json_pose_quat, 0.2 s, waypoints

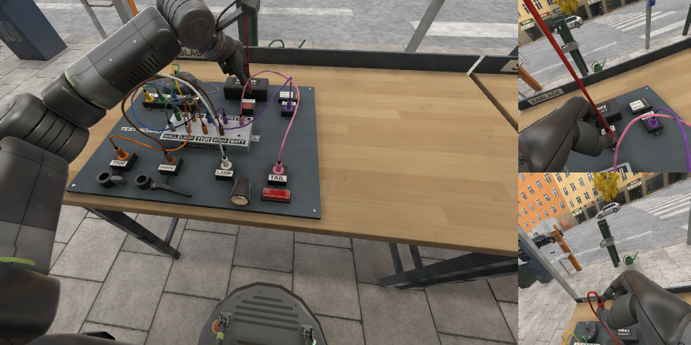R 640 66 494, 15 83 -53, 98 -18 0, 1, tips 14 35 124, 16 58 126, 7 44 66, -10 42 58, -21 41 53. L 639 110 121, 4 -33 -94, -100 -9 -1, 1, tips 15 -35 124, 17 -58 126, 6 -44 69, -10 -40 61, -21 -39 55. Base. Camera 151 11 418, 56 9 -82, 12 -99 -2
{"right": {"position": [0.640, 0.066, 0.494], "rotation": [0.309, -0.670, -0.563, -0.372], "gripper": 0.001, "thumb": [0.014, 0.035, 0.124], "index": [0.016, 0.058, 0.126], "middle": [0.007, 0.044, 0.066], "ring": [-0.010, 0.042, 0.058], "little": [-0.021, 0.041, 0.053]}, "left": {"position": [0.639, 0.110, 0.121], "rotation": [0.107, 0.726, -0.667, 0.127], "gripper": 0.001, "thumb": [0.015, -0.035, 0.124], "index": [0.017, -0.058, 0.126], "middle": [0.006, -0.044, 0.069], "ring": [-0.010, -0.040, 0.061], "little": [-0.021, -0.039, 0.055]}, "base": [0.000, 0.000, 0.000]}

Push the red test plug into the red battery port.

{"right": {"gripper": 0.000, "thumb": [0.016, 0.042, 0.122], "index": [0.017, 0.051, 0.124]}, "left": {"gripper": 0.000, "thumb": [0.016, -0.045, 0.121], "index": [0.017, -0.048, 0.123], "middle": [0.006, -0.044, 0.066], "ring": [-0.010, -0.040, 0.059], "little": [-0.021, -0.039, 0.054]}}
